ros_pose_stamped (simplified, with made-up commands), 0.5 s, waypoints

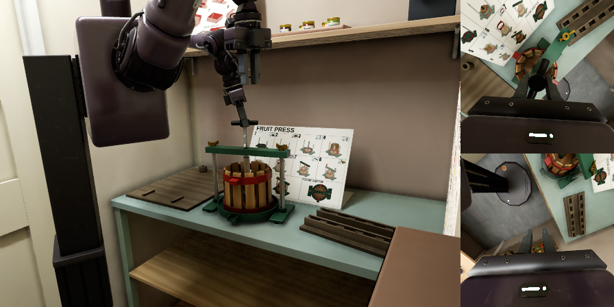R 333 -142 481, 0 0 -100, 99 12 0, 20. L 460 129 331, 23 -9 -97, -36 -93 0, 33. Base. Camera -75 -865 495, 42 88 -23, 90 -44 -5
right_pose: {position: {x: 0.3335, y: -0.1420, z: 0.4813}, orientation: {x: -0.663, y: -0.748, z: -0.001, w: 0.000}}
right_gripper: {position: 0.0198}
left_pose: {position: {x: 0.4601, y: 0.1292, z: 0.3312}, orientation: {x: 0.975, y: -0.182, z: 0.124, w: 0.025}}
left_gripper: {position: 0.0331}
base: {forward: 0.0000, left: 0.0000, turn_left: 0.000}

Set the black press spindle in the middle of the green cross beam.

right_pose: {position: {x: 0.3327, y: -0.1423, z: 0.4815}, orientation: {x: -0.663, y: -0.748, z: -0.002, w: 0.000}}
left_pose: {position: {x: 0.4601, y: 0.1292, z: 0.3252}, orientation: {x: 0.964, y: -0.234, z: 0.122, w: 0.033}}
left_gripper: {position: 0.0000}
base: {forward: 0.0001, left: 0.0000, turn_left: 0.000}
